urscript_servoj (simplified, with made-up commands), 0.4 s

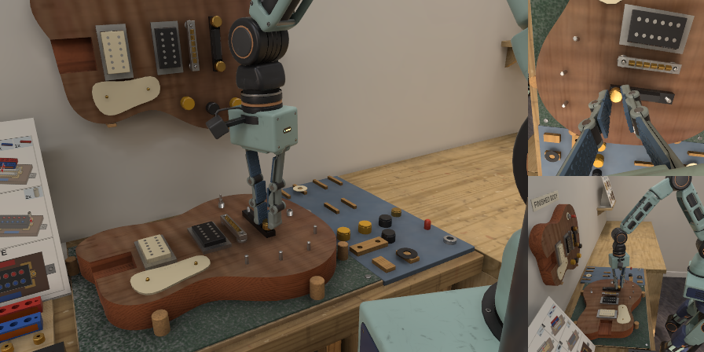R joints -11 28 19 112 -14 43 -93, 433 205 95, 0 0 -100, 75 67 0, 18. Torso joints 392. Base. Camera -209 281 412, 93 -11 -36, -13 -99 -5
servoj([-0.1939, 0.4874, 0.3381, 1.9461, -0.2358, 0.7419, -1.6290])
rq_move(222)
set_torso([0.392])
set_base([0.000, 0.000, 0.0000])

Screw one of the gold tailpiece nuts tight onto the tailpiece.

servoj([-0.3782, 0.4704, 0.1144, 1.9433, -0.0836, 0.7315, -0.9070])
rq_move(237)
